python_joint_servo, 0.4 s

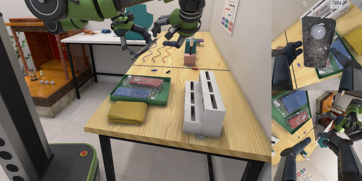R joints 3 40 62 30 -97 -139, 640 -95 1075, -45 74 -50, -65 11 75, 30, tips 0 -24 146, 12 23 147, -12 23 147. L joints -19 6 109 27 -96 55, 567 13 1014, 65 -11 -75, -61 -66 -43, 76, tips 0 46 145, 12 -47 146, -12 -47 147. Torso joints 730. Base. Camera 568 -723 1203, -4 88 -47, 100 2 -4
right.servo_j([0.051, 0.692, 1.089, 0.528, -1.698, -2.419])
right.gripper.move(0.030)
right.move_thumb(0.000, -0.024, 0.146)
right.move_index(0.012, 0.023, 0.147)
right.move_middle(-0.012, 0.023, 0.147)
left.servo_j([-0.340, 0.106, 1.900, 0.467, -1.681, 0.965])
left.gripper.move(0.076)
left.move_thumb(0.000, 0.046, 0.145)
left.move_index(0.012, -0.047, 0.146)
left.move_middle(-0.012, -0.047, 0.147)
torso.move(0.730)
base.move(0.000, 0.000, 0.000)

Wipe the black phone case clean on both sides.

right.servo_j([-0.001, 0.621, 1.152, 0.522, -1.667, -2.379])
right.gripper.move(0.015)
right.move_thumb(0.000, -0.016, 0.146)
right.move_index(0.012, 0.015, 0.147)
right.move_middle(-0.012, 0.015, 0.147)
left.servo_j([-0.340, 0.106, 1.899, 0.466, -1.681, 0.965])
left.gripper.move(0.061)
left.move_thumb(0.000, 0.039, 0.145)
left.move_index(0.012, -0.041, 0.146)
left.move_middle(-0.012, -0.041, 0.147)
